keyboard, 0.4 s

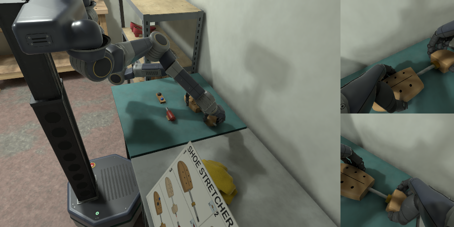R 242 727 813, -11 97 23, 90 0 43, 51, tips 15 12 125, 21 77 125, 4 78 125, -13 71 121, -28 73 109. L 169 732 953, 10 97 -23, -92 0 -39, 76, tips 15 -4 125, 21 -95 125, 4 -94 125, -13 -93 121, -27 -92 108. Base. Camera 1556, 3 65 76, 100 -4 0

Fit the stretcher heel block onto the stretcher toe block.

R> z12 thumb 0 -12 1 index 0 10 0 middle 0 10 1 ring 0 15 0 little 0 15 0 L> x15 thumb 1 0 0 middle -1 -1 1 little -1 0 1
